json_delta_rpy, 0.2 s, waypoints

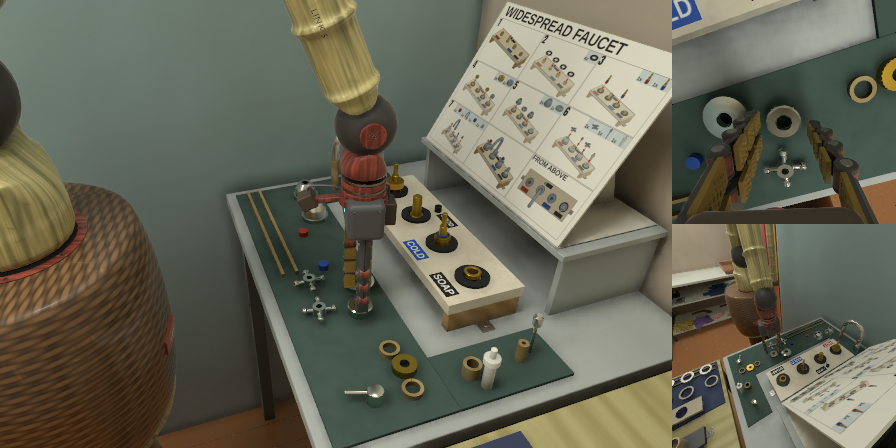R 495 44 50, -1 0 -100, -2 -100 0, 49. Camera 397 -597 599, 8 83 -55, 100 -10 -1

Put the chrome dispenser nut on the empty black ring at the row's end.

{"arm": {"position": {"x": 1.5, "y": -0.4, "z": -2.5}, "rotation": {"roll": -0.2, "pitch": 0.0, "yaw": 0.0}}}
